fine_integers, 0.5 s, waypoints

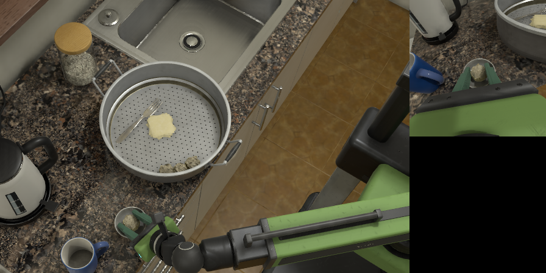R 417 -599 31, -14 -77 -63, -98 18 0, 39. Camera 760 -258 1431, -42 -20 -89, -54 84 7
41691,-59919,3105,15051,-18094,7206,3888

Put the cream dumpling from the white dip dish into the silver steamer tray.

41688,-59930,3077,15049,-18071,7209,3164
